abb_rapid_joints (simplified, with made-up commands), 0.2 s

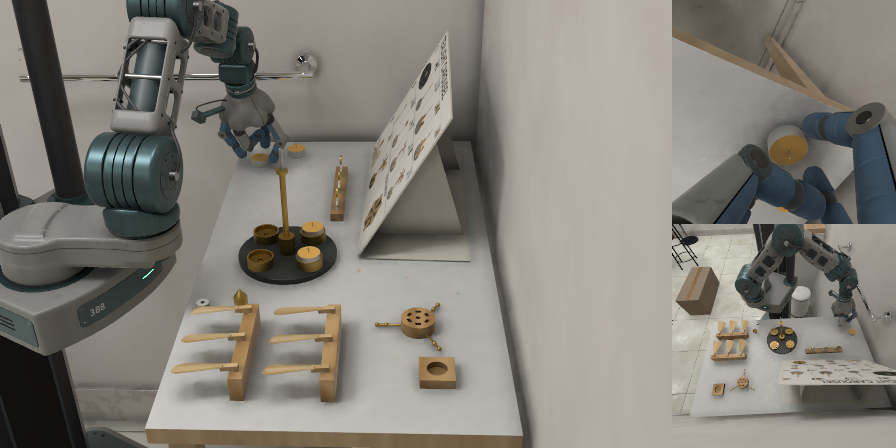R joints -27 -82 35 93 2 38 6, 61 544 30, -5 24 -97, -18 95 24, 0, tips 0 28 121, 35 0 157, 0 39 158, -35 0 157. Torso joints 577. Base. Camera 1058 -693 803, -47 72 -52, 85 53 -3
MoveAbsJ [-27.1,-81.6,35.1,93.0,2.4,38.1,6.4], v10, fine, tool0;
g_MoveTo 0.0;
Set_thumb [0.0,28.5,120.6];
Set_index [34.6,0.0,157.3];
Set_middle [0.0,38.7,157.7];
Set_ring [-35.1,0.0,157.5];
Set_torso [576.7];
Set_base [0.0,0.0,0.0];

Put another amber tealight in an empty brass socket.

MoveAbsJ [-26.9,-81.7,37.2,90.6,2.4,38.1,6.3], v80, fine, tool0;
Set_thumb [0.0,28.5,120.5];
Set_index [35.2,0.0,157.5];
Set_middle [0.0,39.4,157.6];
Set_ring [-35.2,0.0,157.4];
Set_torso [573.2];
Set_base [0.1,0.0,0.0];
